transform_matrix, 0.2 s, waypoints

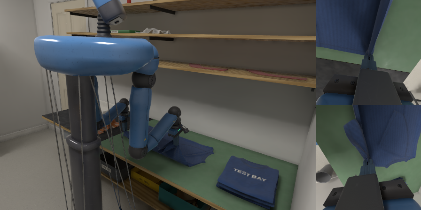R 383 -239 142, 21 0 -98, 98 0 21, 3. L 427 274 69, 2 -1 -100, -100 1 -2, 3. Base. Camera -643 -837 758, 77 57 -30, 60 -80 4
right matrix: 0.003 0.979 0.205 0.383 1.000 -0.003 -0.002 -0.239 -0.001 0.205 -0.979 0.142; gripper: 0.003
left matrix: -0.007 -1.000 0.022 0.427 -1.000 0.007 -0.006 0.274 0.006 -0.022 -1.000 0.069; gripper: 0.003
base: 0.000 0.000 0.000

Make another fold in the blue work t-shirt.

right matrix: 0.003 0.975 0.224 0.406 1.000 -0.002 -0.006 -0.239 -0.005 0.224 -0.975 0.150
left matrix: -0.007 -1.000 0.022 0.436 -1.000 0.007 -0.006 0.275 0.006 -0.022 -1.000 0.072; gripper: 0.000
